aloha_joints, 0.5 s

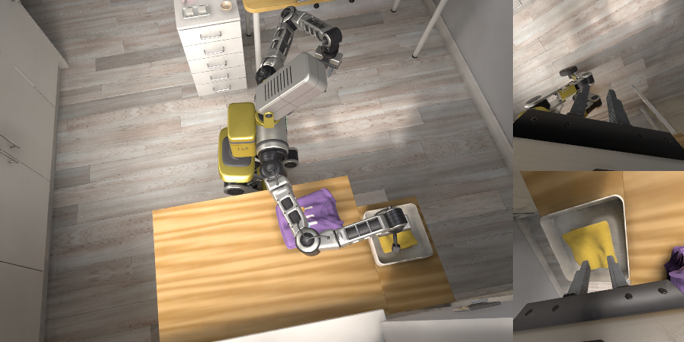R joints 104 72 -88 85 -88 92 -85, 482 -443 139, 24 4 -97, -96 -15 -24, 32. L joints 119 68 -84 124 -60 111 -58, 301 264 202, 0 0 -100, 87 -50 0, 32. Torso joints 231. Base. Camera 20 -754 1459, -3 40 -91, 100 -3 -4
[2.085, 1.189, -1.462, 2.164, -1.055, 1.932, -1.007, 0.29, 1.820, 1.251, -1.541, 1.490, -1.536, 1.602, -1.486, 0.29, 0.231, 0.000, 0.000, 0.000]

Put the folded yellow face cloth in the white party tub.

[2.085, 1.189, -1.462, 2.164, -1.055, 1.932, -1.007, 0.29, 1.831, 1.202, -1.538, 1.422, -1.532, 1.649, -1.502, 0.29, 0.231, 0.000, 0.000, 0.000]
